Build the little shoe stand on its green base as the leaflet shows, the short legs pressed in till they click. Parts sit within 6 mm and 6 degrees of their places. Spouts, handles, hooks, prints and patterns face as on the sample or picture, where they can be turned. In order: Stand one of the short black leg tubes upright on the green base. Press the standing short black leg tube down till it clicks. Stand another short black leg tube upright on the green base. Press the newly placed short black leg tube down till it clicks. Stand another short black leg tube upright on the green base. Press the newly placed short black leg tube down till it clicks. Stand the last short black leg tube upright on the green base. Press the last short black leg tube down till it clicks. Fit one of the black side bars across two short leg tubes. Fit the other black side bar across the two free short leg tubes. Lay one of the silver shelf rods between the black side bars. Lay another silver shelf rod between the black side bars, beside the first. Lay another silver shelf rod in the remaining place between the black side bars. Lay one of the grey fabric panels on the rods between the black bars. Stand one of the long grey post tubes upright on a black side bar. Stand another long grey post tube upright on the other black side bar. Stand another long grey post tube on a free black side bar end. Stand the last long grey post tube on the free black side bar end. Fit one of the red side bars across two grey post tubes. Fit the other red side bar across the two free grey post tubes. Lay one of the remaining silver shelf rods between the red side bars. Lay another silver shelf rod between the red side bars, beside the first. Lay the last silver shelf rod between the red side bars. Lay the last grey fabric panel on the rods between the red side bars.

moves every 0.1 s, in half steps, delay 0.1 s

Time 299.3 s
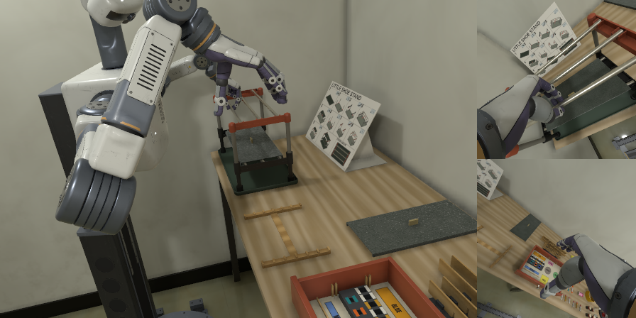C525 R498555429506600503597494525096t515488623i521606624m504606625r487607622l472604602e438569377 L477621637490599498403490479008t515466625i524442626m506442626r490458556l478458551e379593642

L500486500t500508499i500490499m500491499r500501502l500501501
L500476500500498500500t500506500i500492500m500493500r500501504l500502504
L502468501500494500500l500501503
L506468502500488500500i500499500r500501506l501501506e520500510
L517472507499476498500
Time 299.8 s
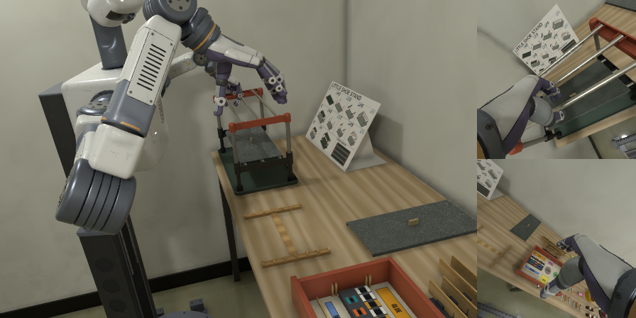C525 R498555429506600503597494525096t515488623i521606624m504606625r487607622l472604602e438569377 L477616637490600498403490477024t515473625i524433626m507434625r490459560l478460554e381592643

L530476512499464498500r500500504
L544482522501454498500r500500502
L555484528501450496500r500500502l500500501
L559488533502446494500e567470529
L558490537502444494500e565470526
